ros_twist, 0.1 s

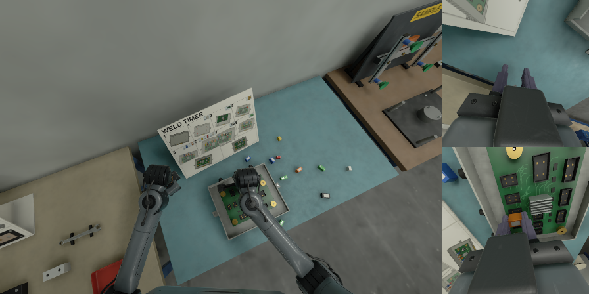R 334 -80 915, 0 0 -100, -90 -43 0, 27. L 330 210 937, 0 0 -100, -73 -68 0, 32. Base. Camera 216 2 1714, 36 1 -93, 3 -100 0

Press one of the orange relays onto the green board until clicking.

right_twist: {linear: {x: 0.000, y: 0.002, z: -0.005}, angular: {x: 0.00, y: 0.00, z: 0.00}}
right_gripper: {position: 0.016}
left_twist: {linear: {x: 0.000, y: 0.000, z: 0.000}, angular: {x: 0.00, y: 0.00, z: 0.00}}
left_gripper: {position: 0.032}
cmd_vel: {linear: {x: 0.000, y: 0.000}, angular: {z: 0.00}}
